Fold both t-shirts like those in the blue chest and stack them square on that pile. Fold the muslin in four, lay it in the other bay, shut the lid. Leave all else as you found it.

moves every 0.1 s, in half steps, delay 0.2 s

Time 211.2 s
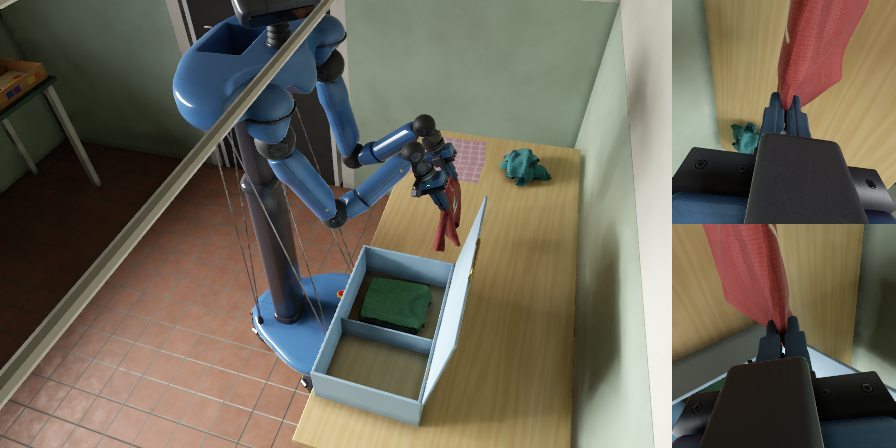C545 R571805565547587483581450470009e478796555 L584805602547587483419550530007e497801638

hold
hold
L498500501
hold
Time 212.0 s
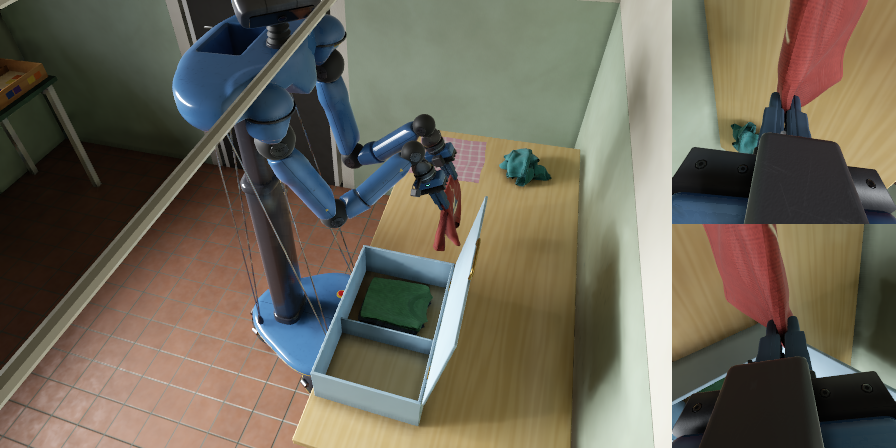C545 R571805566547587483581450470009e478796555 L584805602547587483419550530007e497801638

hold
hold
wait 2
R490476503498500494500 L490476503499500496500
R481454506497500490500 L480454504495500491500
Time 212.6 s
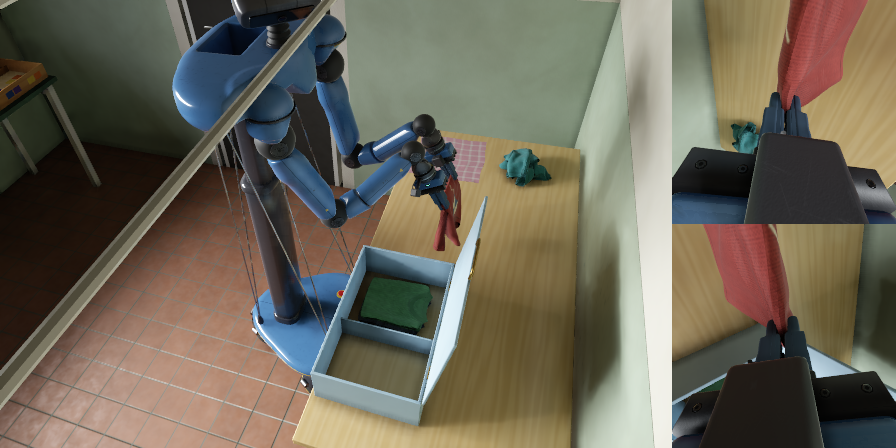C545 R571805566547587483581450470009e478796555 L584805602547587483419550530007e497801638

R474446505495500489500 L474446503495500489500
R473446502494500487500 L473446502497500488500
R476450497496500487500 L477448499496500487500
R477454494496500487500 L478454496494500487500
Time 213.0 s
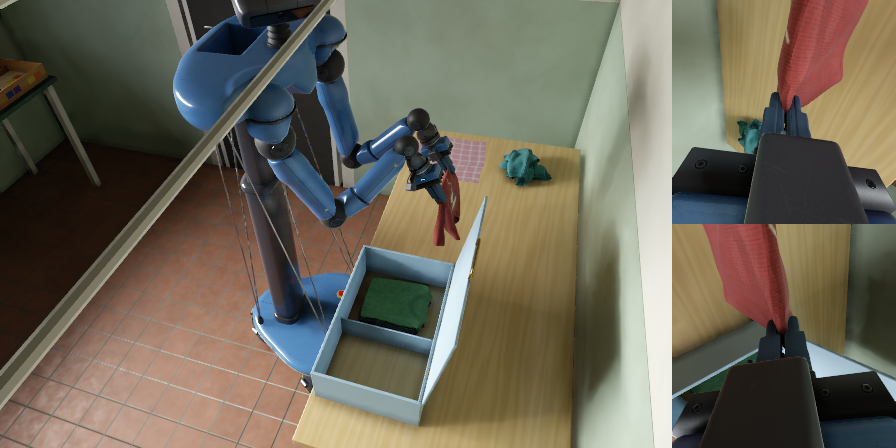C545 R568798566552584481579445471009e477796556 L581797603551584481422555529007e496801638

R481458491494500487500 L481460491494500487500
R483464486494500487500 L483464486496500487500
R481470478497500490500 L483468478497500490500
R480474468498500494500 L480474468498500492500
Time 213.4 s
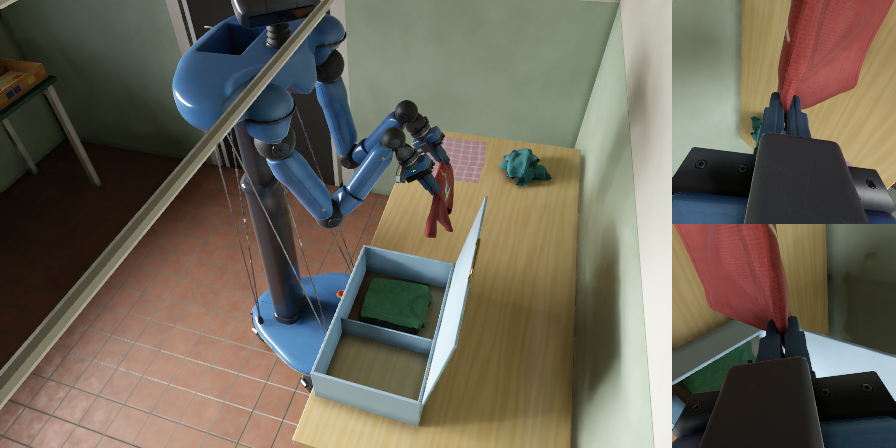C545 R563787565560577478573436474008e474797557 L576787602559577478427563527007e494802638

R478478452498502494500 L478478452
R474482441 L474482439499500496500
R475488436499500496500 L473488435
R476494434 L475494436498500499500
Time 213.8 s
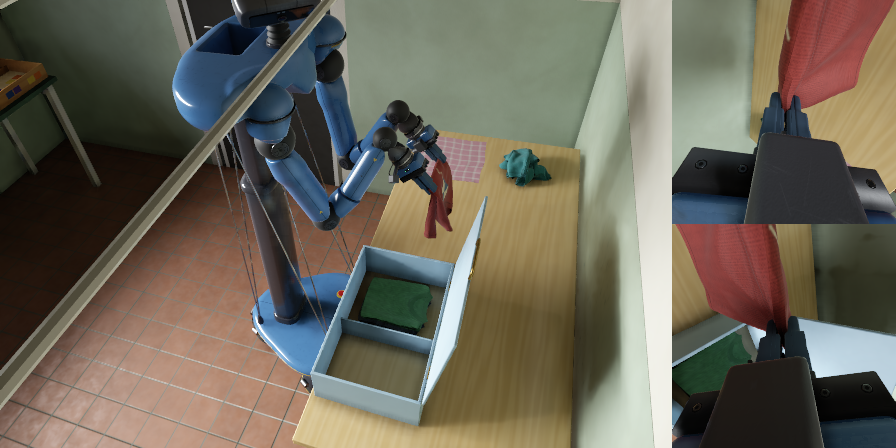C545 R558781558564573477569432474008e471798554 L571781595564573477431568526007e494801636

R477498436498500499500 L477496436
R476500438 L477498436499500498500
R475500436 L477500436
R476498434 L477500436
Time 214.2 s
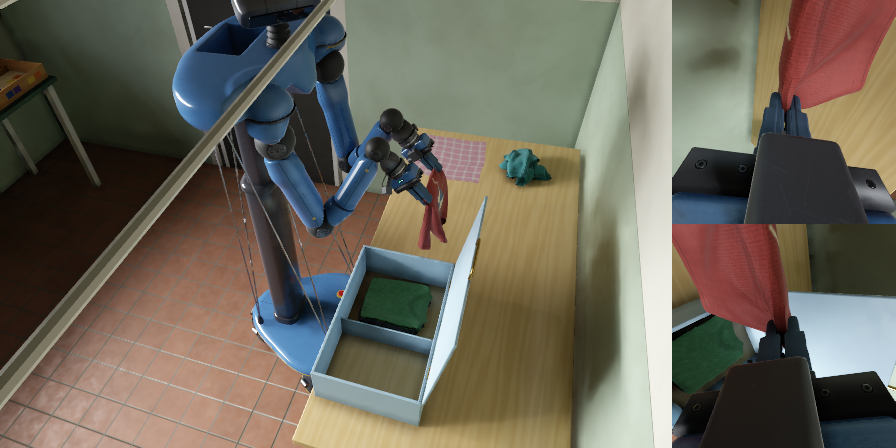C545 R553780544565572477568431475008e466800549 L566779580565572476432569525007e494800630

R476498434 L476500434
R476500434 L476500434
R476500434 L476498434
R476500434 L477498436
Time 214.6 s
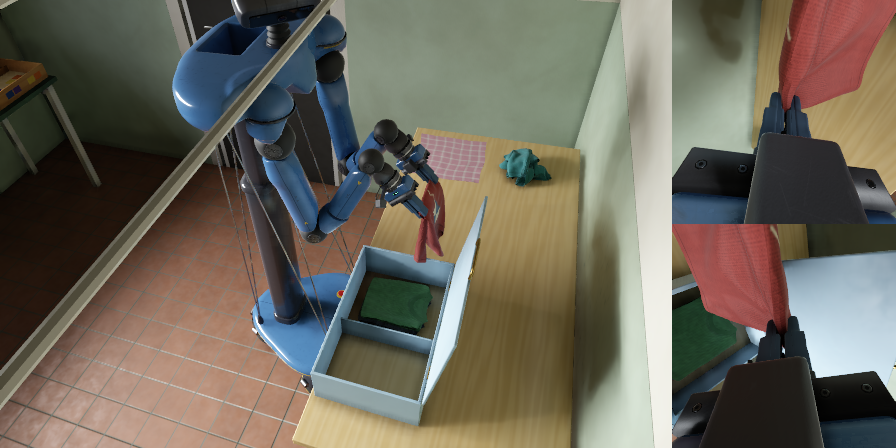C545 R547779530565572476568431475008e461802544 L560780566565572477433569525007e494799622

R479500435 L478500438
R481500437 L478500438
R480500439 L476500440
R479500442 L479500442
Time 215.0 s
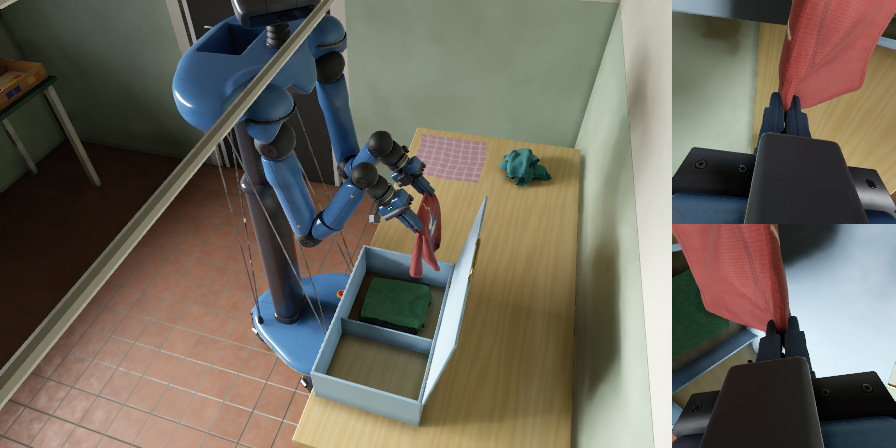C545 R542780515565572477568431475008e458802540 L555779551565572477433569525007e494796614

R478506440501500504500 L482508439501500504500
R483516436502500508500 L485518436502500508500
R493526442502502508500 L495526441502500508500
R502532449502502508500 L502532449502502508500
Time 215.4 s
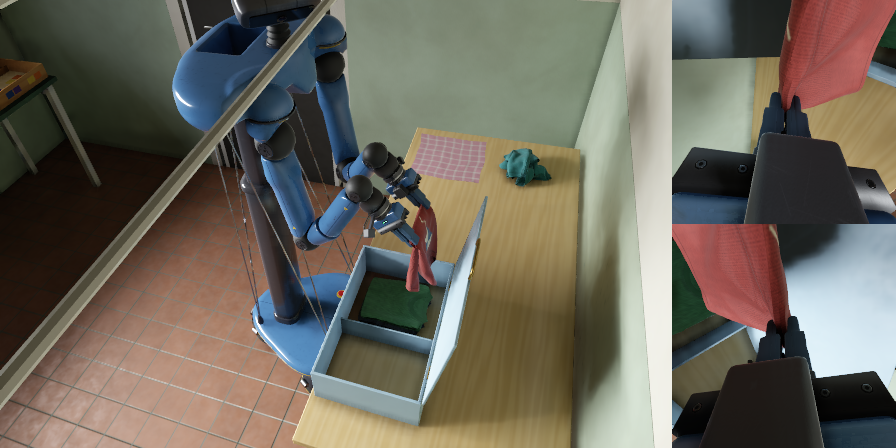C545 R537780501564573477568432475008e458802537 L551780538565573477432568525007e493793606

R509536468503500510500 L507534469501502510500
R512536484504500513500 L512536484502500514500
R514538492505500515500 L516538491505500515500
R519542492505500515500 L519542492507500517500
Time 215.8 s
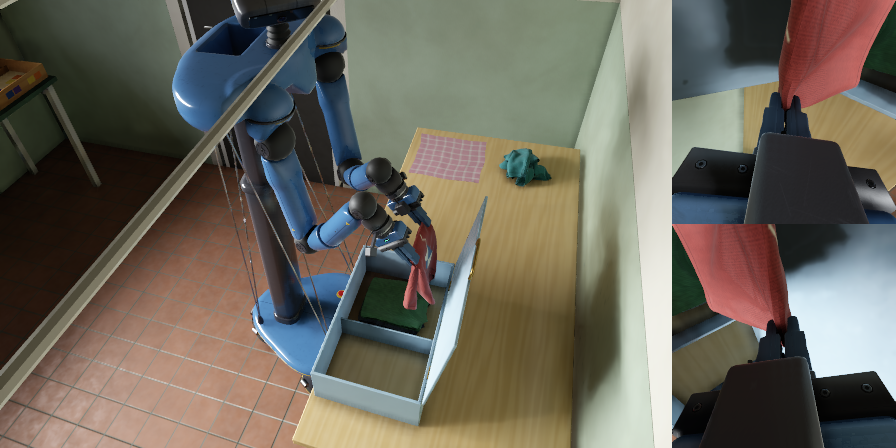C545 R537788490559578479573437473008e459801533 L550787527559578479427563527007e495789600

R520546490505500515500 L519546492505500517500
R520546490505500515500 L518546491505500515500
R519546492506500515500 L518546491504500513500
R517542493506500513500 L519542494504500513500
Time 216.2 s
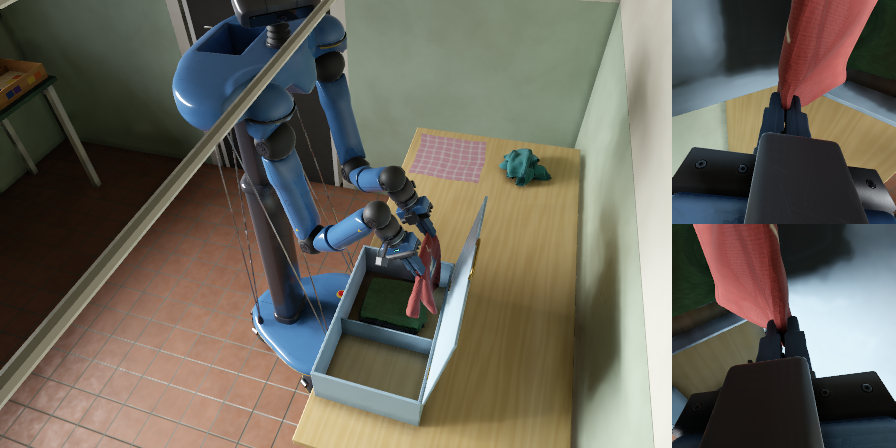C545 R541797488549585482580447471008e462800532 L554797525549585482420552529007e499787598

R512524497502500508500 L512526499
hold
R498500501
L498496501500500500500
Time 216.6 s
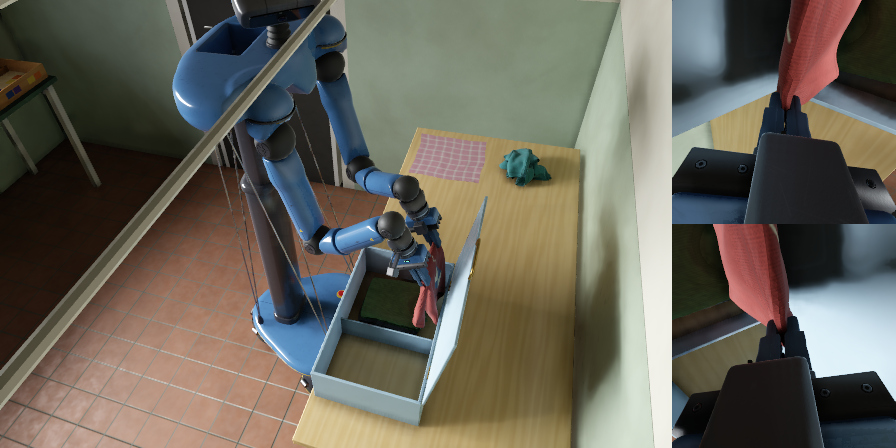C545 R545806487541590485584456469008e466799530 L558806523541590485416544531007e502786598

R498498501
hold
L500500500
hold
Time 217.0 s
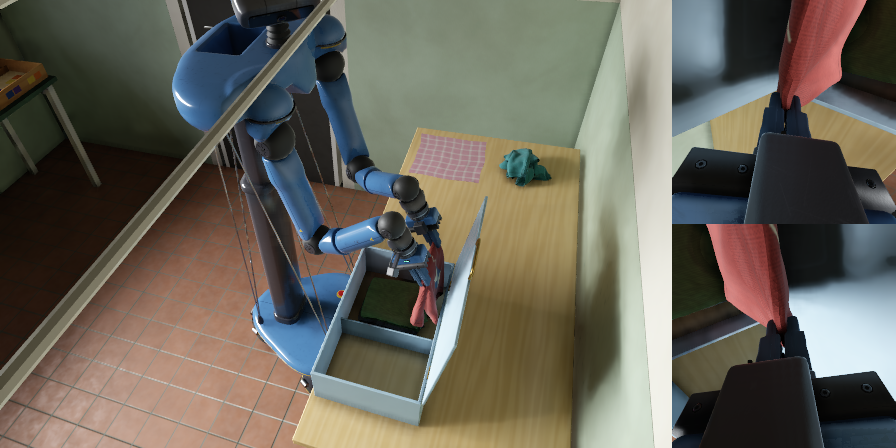C545 R545806487541590485584456469008e465799530 L558805523541590485416544531007e502786598

hold
hold
hold
hold
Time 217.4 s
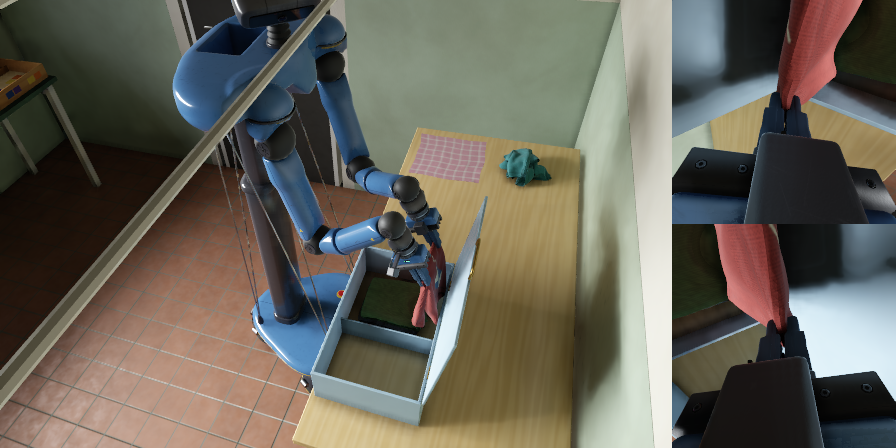C545 R545806487541590485584456469008e466799530 L558806523541590485416544531007e502786597

hold
hold
hold
hold
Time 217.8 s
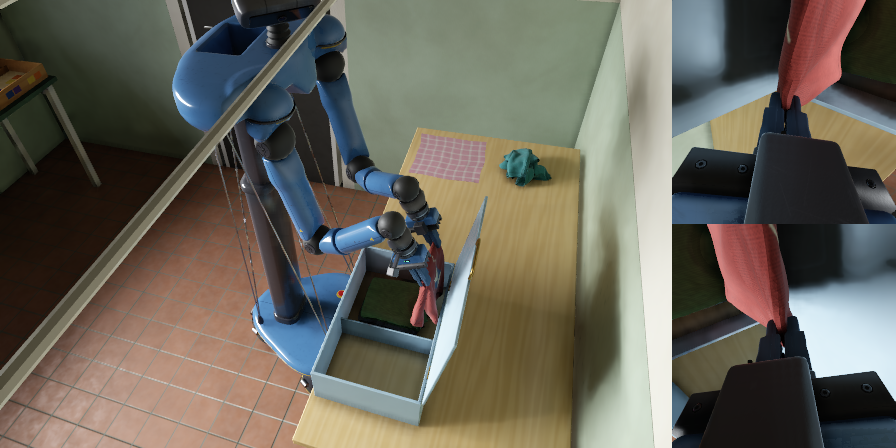C545 R545806487541590485584456469008e466799530 L558806523541590485416544531007e502786597

hold
hold
hold
hold
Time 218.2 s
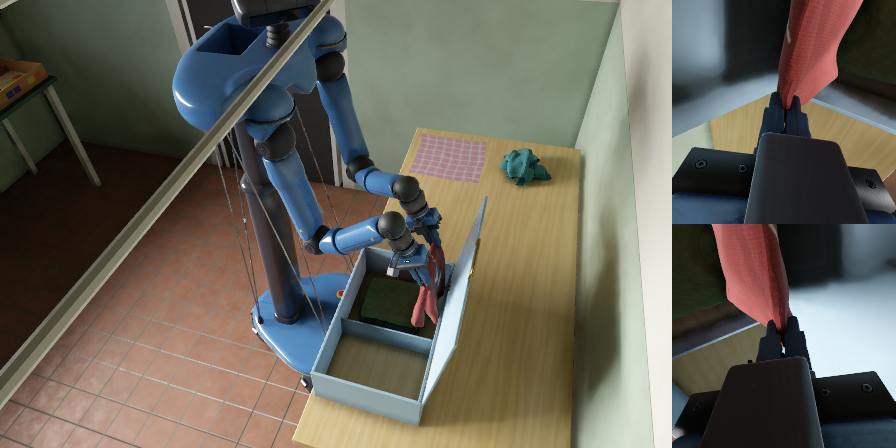C545 R545806487541590485584456469008e466799530 L558806523541590485416544531007e502786598

hold
hold
hold
hold
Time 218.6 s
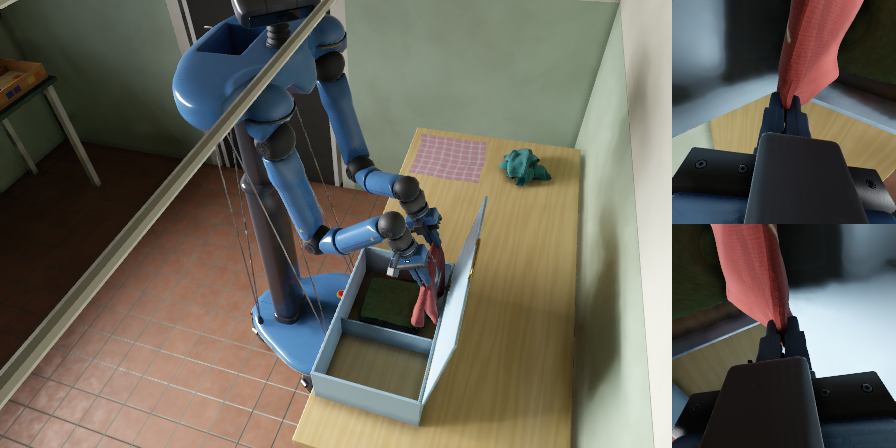C545 R545806487541590485584456469008e465799530 L558806523541590485416544531007e502786598

hold
hold
hold
hold
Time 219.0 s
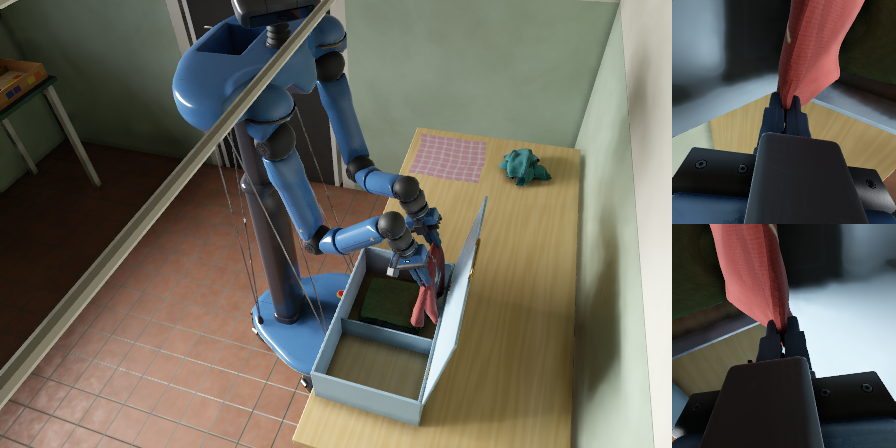C545 R545806487541590485584456469008e465799530 L558806523541590485416544531007e502786597

hold
hold
hold
hold
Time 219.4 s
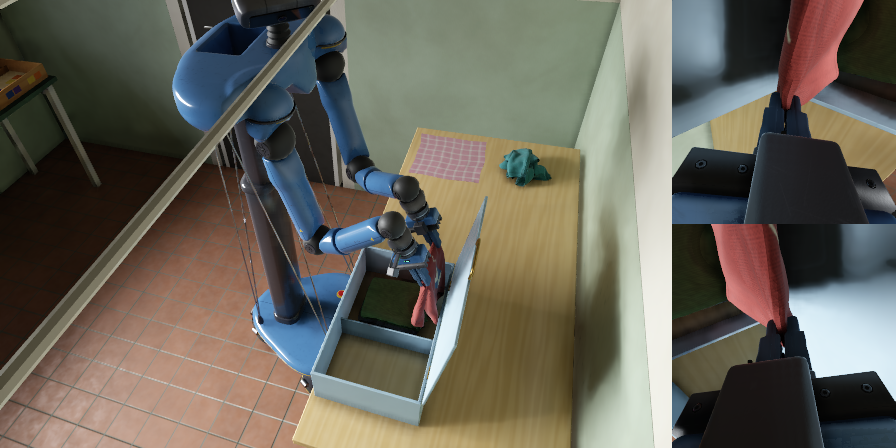C545 R545806487541590485584456469008e465799530 L558806523541590485416544531007e502786598

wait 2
R507512494502500508500 L507512494502500508500
R509524489503500512500 L509524487503500512500
R500526492503500512500 L500526492503500512500
R485526500504500507500 L485524500502500508500
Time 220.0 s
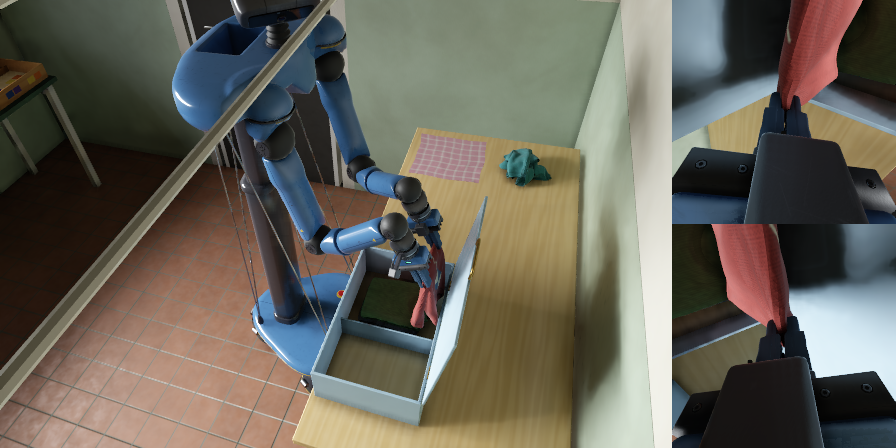C545 R546808485538592486586460469008e468799529 L559808522537592486414540531007e504784596

R471524508502500506500 L471524508504500505500
R462522513502500506500 L462522513502500506500
R460522512502500506500 L460522514502500506500
R462526511502500506500 L462528511502500506500
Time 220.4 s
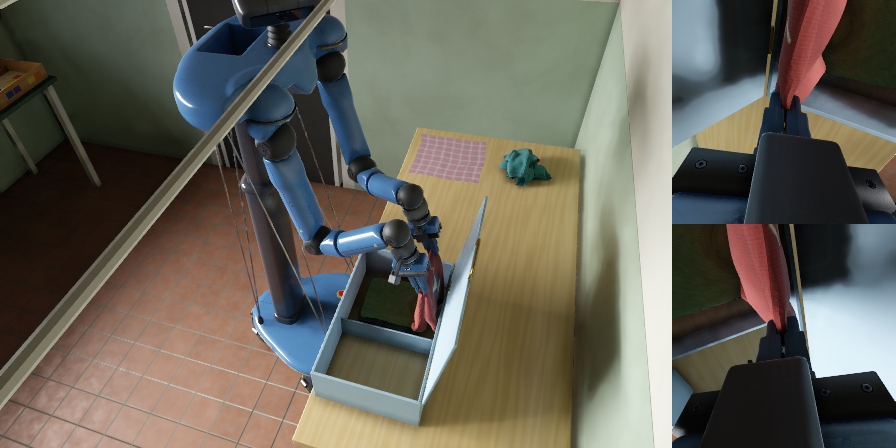C545 R542813486533594488588465468008e465799530 L555813522533594488412535532007e503785597

R464530511502500508500 L464530511502500508500
R464530511502500508500 L464530511502500508500
R464530511502500508500 L464530511502500508500
R462532511502500508500 L462532513504500507500
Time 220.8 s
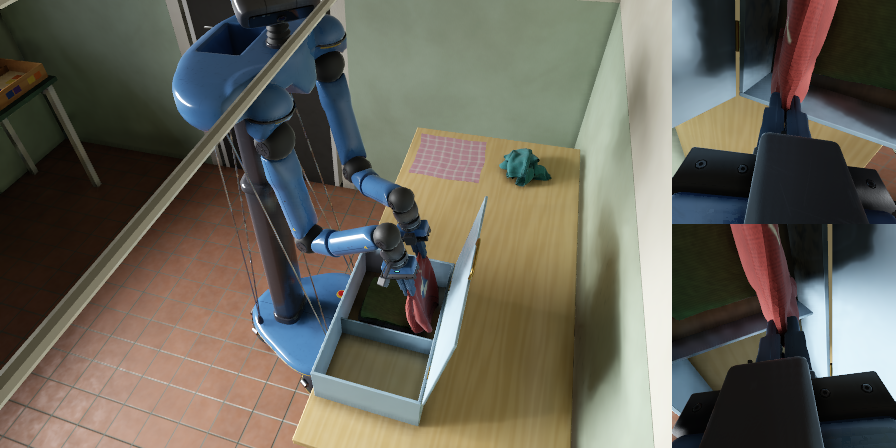C545 R533820489529595490590470467008e459801534 L547819525529595490410530532007e499788600

R462534513505500509500 L462534513505500509500
R462536513505500509500 L462536511503500510500
R462536511503500510500 L464536511503500510500
R464536511503500510500 L464536513503500510500
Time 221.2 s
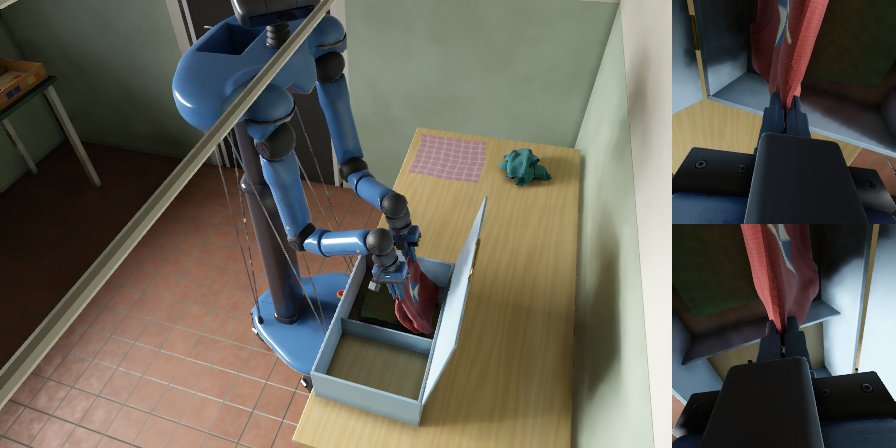C545 R525827491523597492591476467008e453803538 L538827528523597492409524533007e496791603

R466536512503500510500 L464536513503500510500
R466536512503500510500 L464536513503500510500
R464534513503500510500 L464536513503500510500
R464534513503500510500 L465534510503500510500
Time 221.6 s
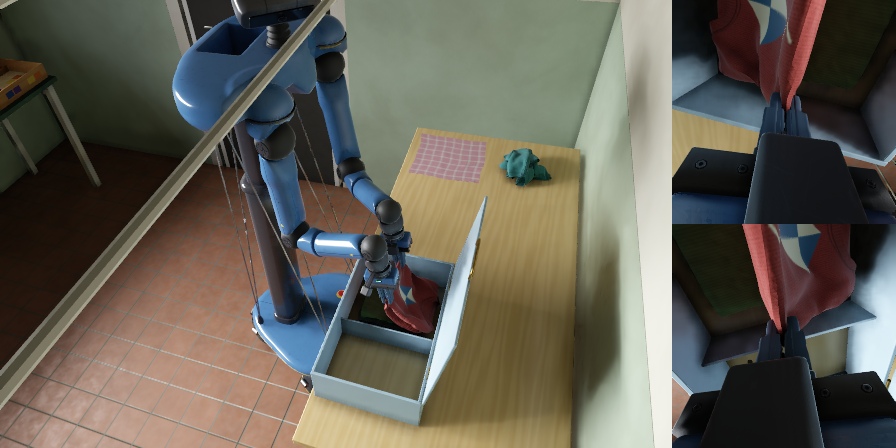C545 R517835494516599494593483466008e447803541 L530835530516599494407517534007e494793607

R465534510503500510500 L465532510503500510500
R467532510505500509500 L468532512503500510500
R470530511504500507500 L468530512503500510500
R470528511502500508500 L470528511502500508500
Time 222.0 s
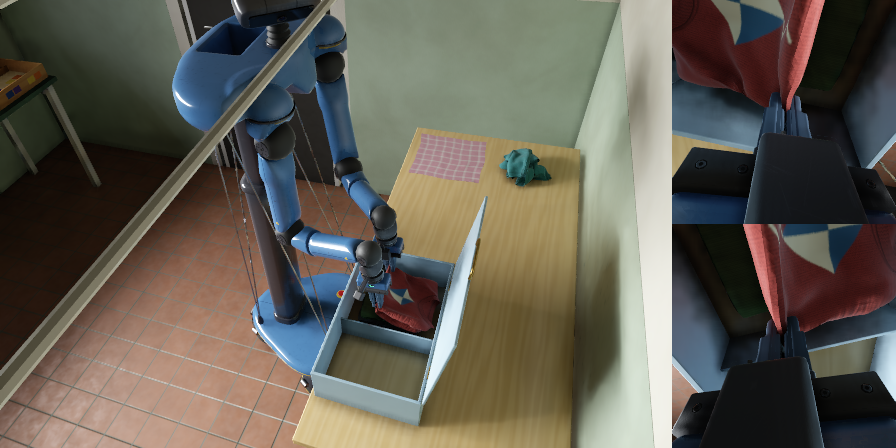C545 R509843497509600497594490466008e442803545 L523843533509599497406510534007e492795610

R469526509502500508500 L470526511504500507500
R471524508502500508500 L472526510504500507500
R474524510502500508500 L473524508502500508500
R477522507502500508500 L477520507502500508500
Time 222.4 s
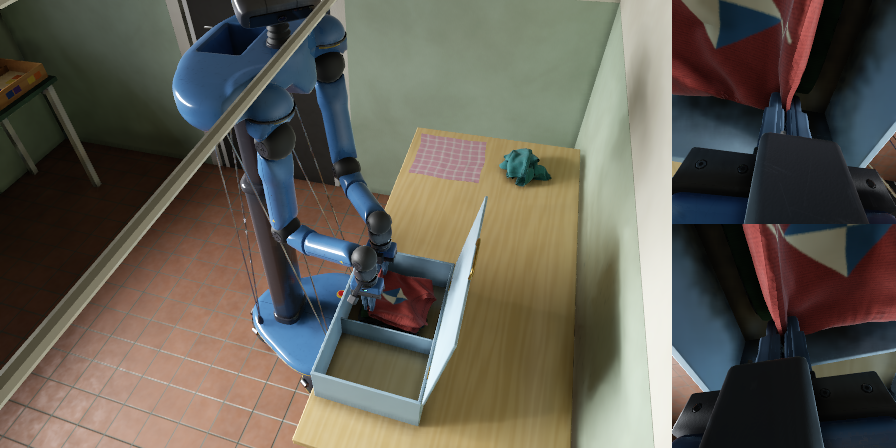C545 R503849499504600499594496466008e439803548 L516849535504600499406504534007e490796612

R485512505 L487512504
hold
R500500500
hold
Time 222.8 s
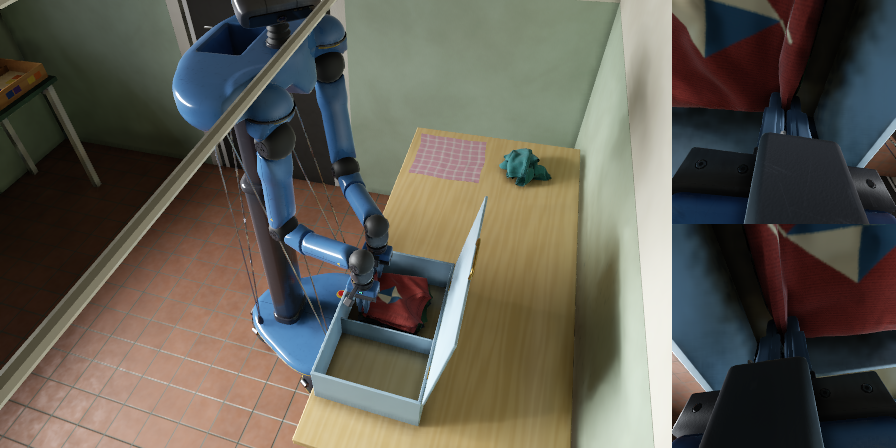C545 R499853500500600500594500466008e437803549 L512853536500600501406500534007e489796613

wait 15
R498502501500500500505 L496502501500500500506
R494504502500500500516 L494504502500500500518
R493502504 L492504502
R491500505500500500518 L491502505500500500520
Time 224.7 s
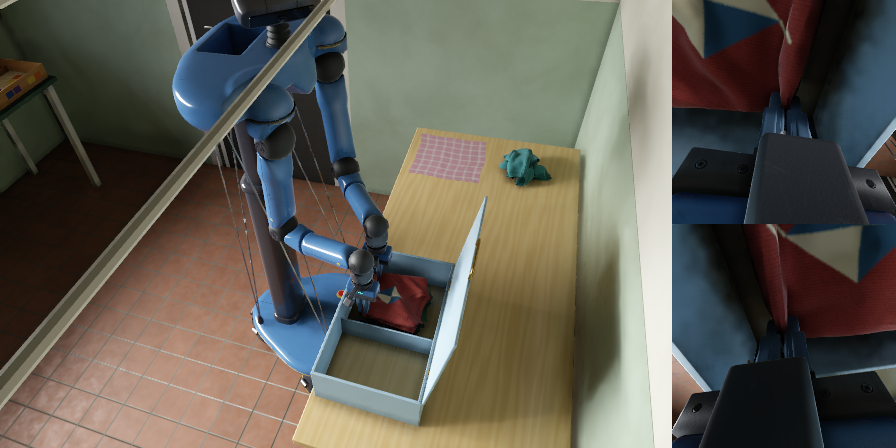C545 R499853500500600500594500466008e437803550 L512853536500600500406500534007e489796613

R488500503 L489500505
R487500504 L487498506
R487498506501500502500 L488498503501500502500
R489494505501500504500 L490494503501500504500
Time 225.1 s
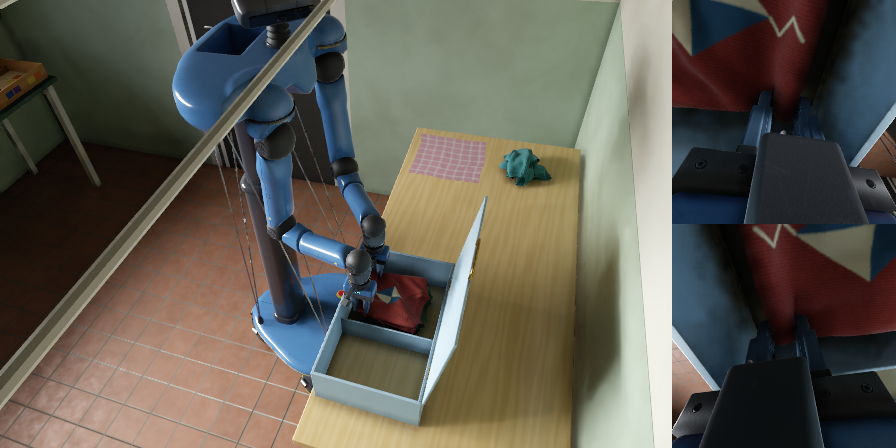C545 R496854501500600500594500466026e435803551 L510854537500600500406500534027e488797614

R494486502 L494484502501500504497
R500474500501500502504 L498474501501500502503
R502460499 L502462499
R504452499500500500509 L504450499500500500511
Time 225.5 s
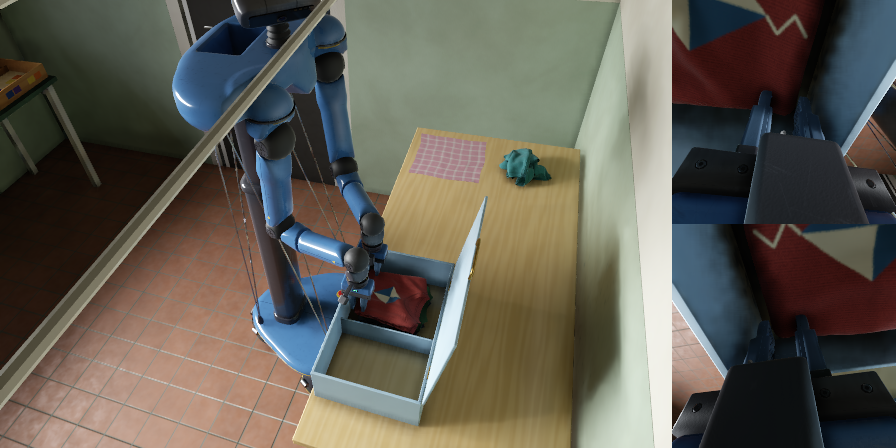C545 R494851502498600501594502466026e434803552 L508851538498600501406498534027e488797614

R508446500499500498500 L508444500499500498500
R513442500499500496518 L513442500499500496511
R521440500497500490500 L521442500497500490500
R529442500495500483511 L529442500495500483511
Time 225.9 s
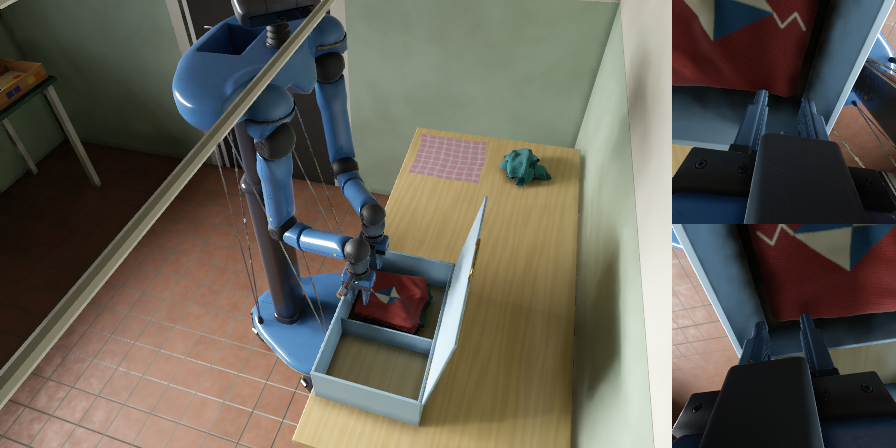C545 R496840502499600500594501466042e436803550 L509840538499600500406499534042e488797613

R537442499492500481500 L537442499492500479500
R544444502492500479510 L544444502492500479511
R551448502494500479500 L551448502494500481500
R552454501494500481508 L554454501494500481507
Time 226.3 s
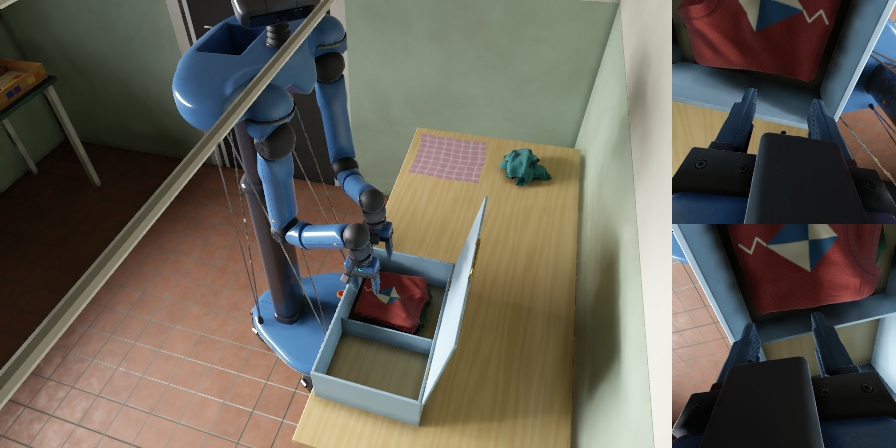C545 R503827501512599495593487466064e438803548 L516827538512599495407513534063e488796613

R555460503495500485500 L554460501495500483500
R549466502496500487500 L549466502496500487500
R530480502497500490500 L528480502497500490500
L509494502
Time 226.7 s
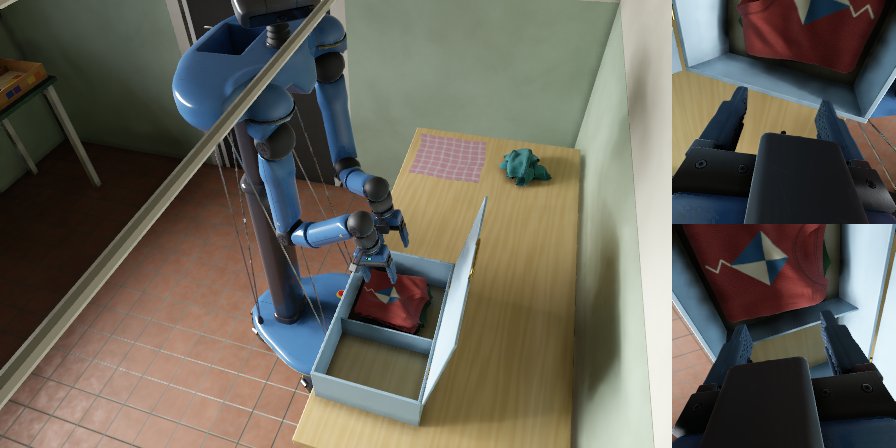C545 R515817502525596491591474467076e443803545 L528817538525596491409526533075e490796612

L498500501
hold
hold
hold
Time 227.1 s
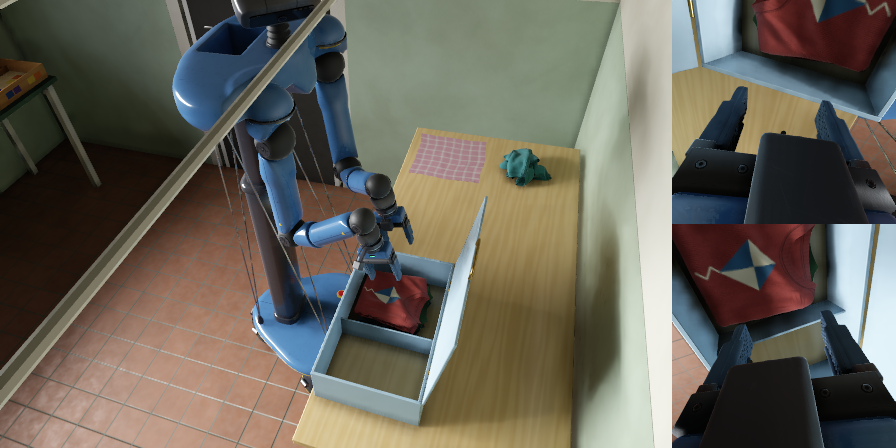C545 R517816502528596490590471467076e444803544 L530816538528596490410529533075e491796611

B500503500
B501509500
B502518499
B504527499
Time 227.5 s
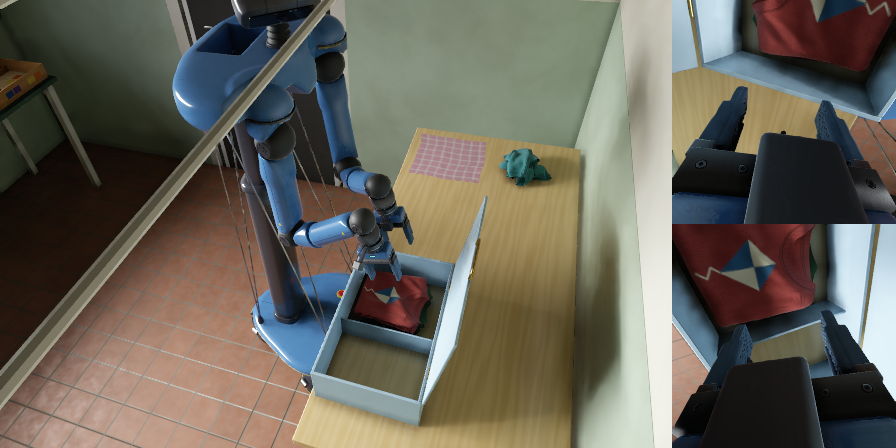C545 R517816502528596491590471467076e444803544 L531816539528596490410529533075e491796612

B505535499
B506543499
B507550499
B508555498
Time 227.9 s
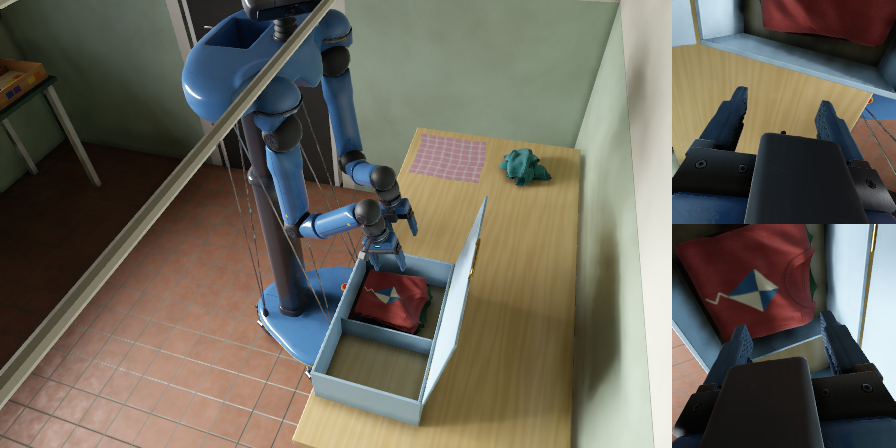C545 R523816514528596490590471467076e449803554 L536816550528596490410529533075e496796621

B509559498
B509563498
B510566498
B510567498
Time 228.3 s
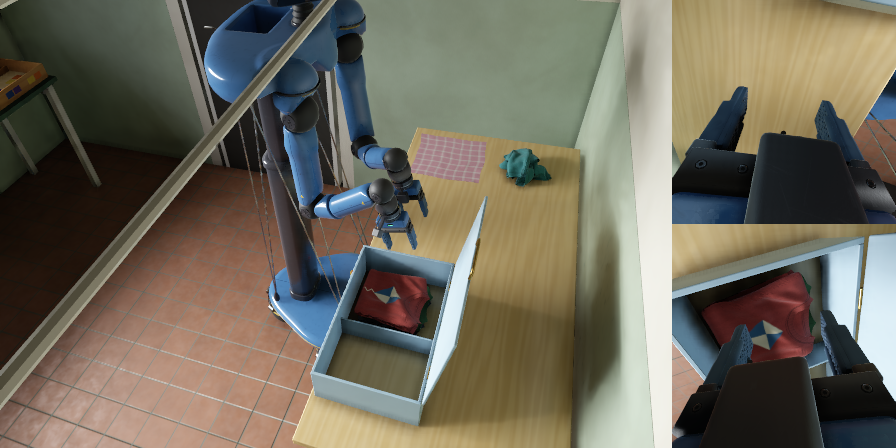C545 R536816539528596490589471466076e464803582 L549816575528596490411529534075e511796649

B510567498
B509565498
B509562498
B508559498
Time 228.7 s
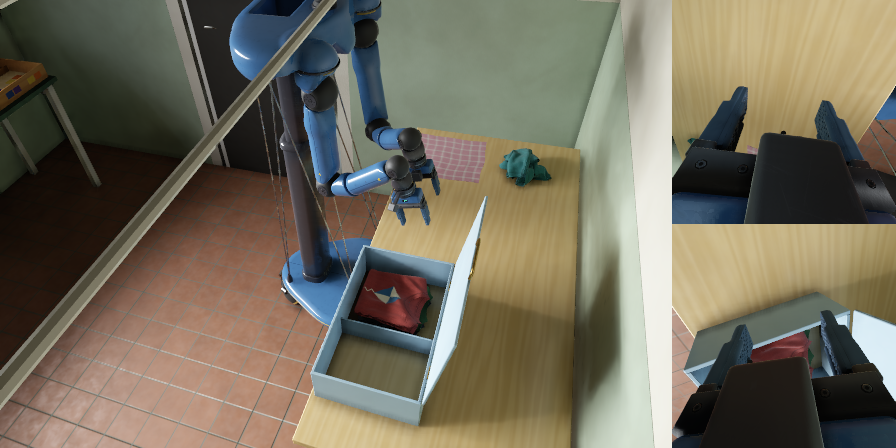C545 R548816563527596490589471466076e474803602 L562816599527596490411529534075e522796669

B508554498
B507548499
B506540499
B504533499
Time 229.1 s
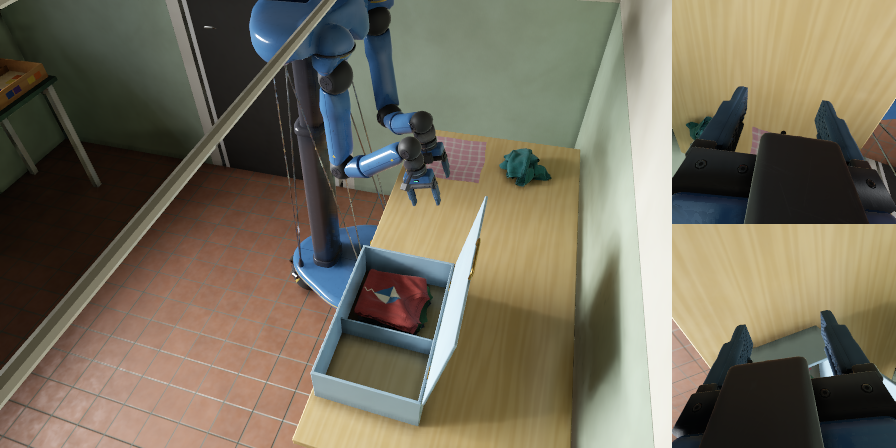C545 R560816585527596490589471465076e487803625 L574816621527596489411529535075e534796692

B503525499
B502516500
B501507500
hold
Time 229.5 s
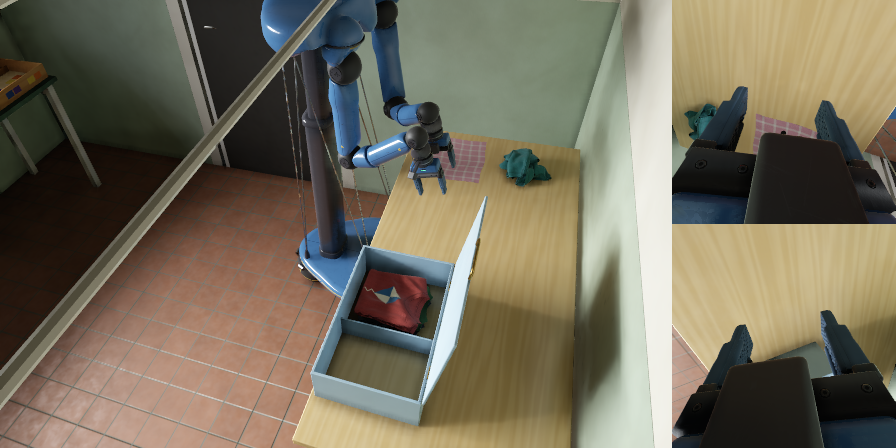C545 R566816597527596489589471465076e494803639 L580816633527596489411529535075e542796706

hold
hold
hold
hold
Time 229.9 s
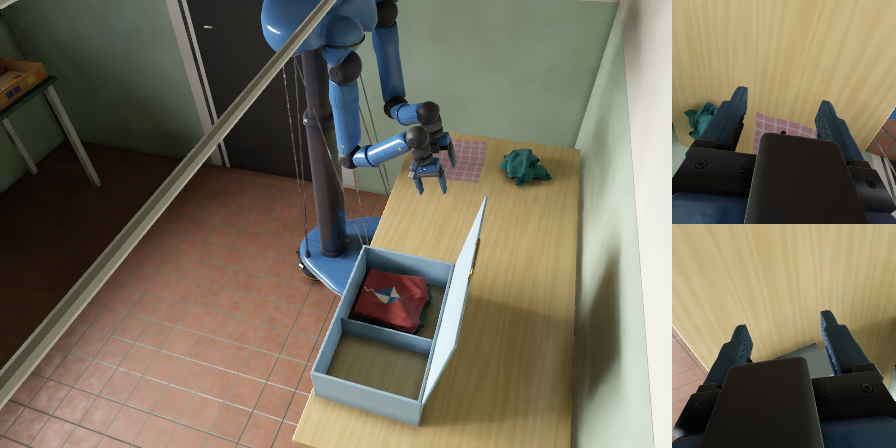C545 R566816597527596490589471465076e495803641 L580816633527596490411529535075e543796707

R516498512502504499500 L520500519496490501500 B500500500
R533500520504508499500 L537500535492480502500
R540502522504510499500 L545500541491476505500
R542502523506512498500 L550500542491474505500
